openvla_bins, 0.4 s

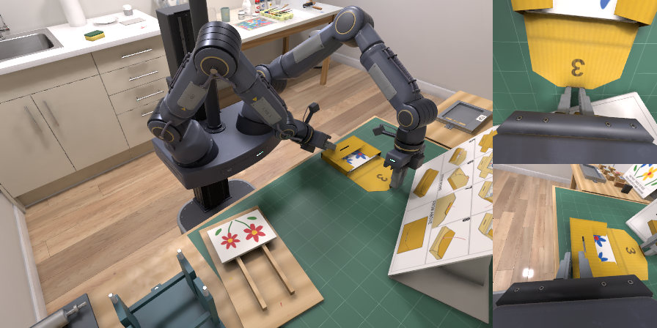R 285 -62 955, 78 24 57, 50 29 -81, 14. L 449 54 836, 10 80 59, 83 -39 40, 14. Base. Camera 637, -4 -74 -67

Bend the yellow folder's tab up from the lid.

128 128 128 128 128 128 29 127 129 132 126 130 126 71 128 128 128
